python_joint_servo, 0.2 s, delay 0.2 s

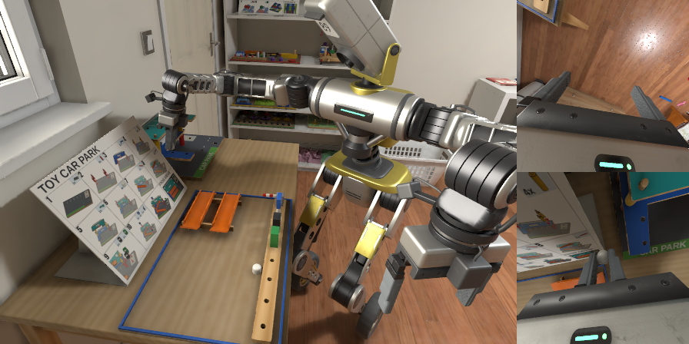R joints 69 78 -56 100 -104 101 74, 421 -465 172, 12 -17 -98, -83 -56 0, 20. L joints 109 46 -97 66 99 -101 69, 531 348 240, 0 0 -100, -75 66 0, 110. Torso joints 288. Base. Camera 901 355 613, -64 -57 -51, -67 74 2
right.servo_j([1.212, 1.356, -0.973, 1.741, -1.807, 1.770, 1.288])
right.gripper.move(0.020)
left.servo_j([1.899, 0.811, -1.694, 1.150, 1.734, -1.765, 1.196])
left.gripper.move(0.110)
torso.move(0.288)
base.move(0.000, 0.000, 0.000)

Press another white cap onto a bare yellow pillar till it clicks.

right.servo_j([1.241, 1.403, -0.936, 1.474, -1.852, 1.780, 1.088])
right.gripper.move(0.000)
left.servo_j([1.898, 0.810, -1.695, 1.148, 1.734, -1.764, 1.195])
